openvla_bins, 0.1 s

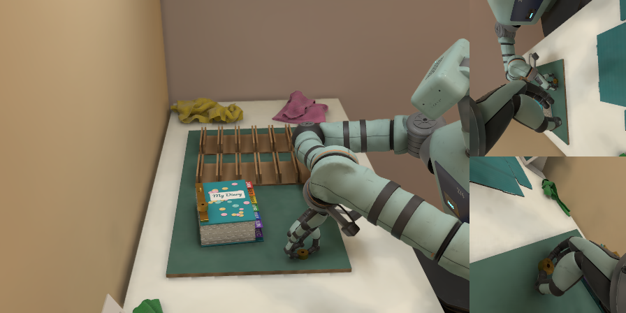R 155 231 1317, 3 90 44, -92 20 -34, 12, tips 15 21 91, 14 55 92, 5 36 56. L 119 145 1062, -53 72 45, -47 19 -86, 26, tips 13 -20 105, 20 -59 105, 6 -59 105. Base. Camera 800, -3 -90 -44

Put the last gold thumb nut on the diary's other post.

128 125 127 128 128 128 0 128 128 128 128 128 128 128 128 128 128 128 128 128 128 128 84 128 128 128 128 128 128 128 128 128 128 128 128
